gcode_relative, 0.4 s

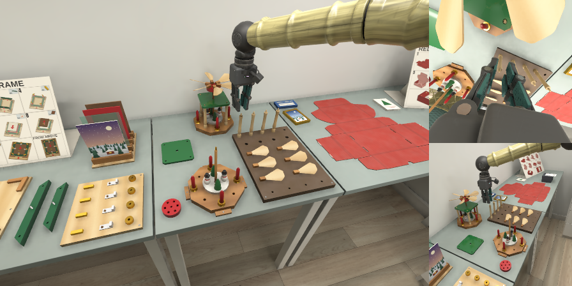R 832 37 169, -1 0 -100, 50 -87 0, 20. Camera 134 14 575, 74 13 -66, 17 -99 0

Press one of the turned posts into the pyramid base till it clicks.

G91 G1 X1.0 Y0.9 Z-4.1
